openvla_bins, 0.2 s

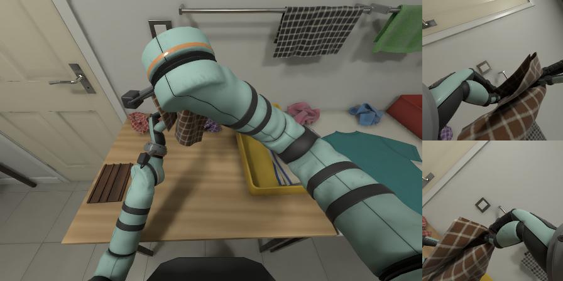R -75 -143 355, -12 13 98, -14 -98 12, 0, tips 14 35 103, 17 47 105, 4 44 104. L -105 -92 440, 76 -65 -4, 60 72 -34, 0, tips 13 -37 104, 18 -42 105, 4 -36 104. Base. Head 0 40. Camera 559, 0 -67 -74

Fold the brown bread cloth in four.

133 130 130 125 123 132 0 125 106 138 129 143 134 128 136 131 128 127 127 133 131 137 0 128 128 128 128 128 128 128 128 128 128 128 128 128 128
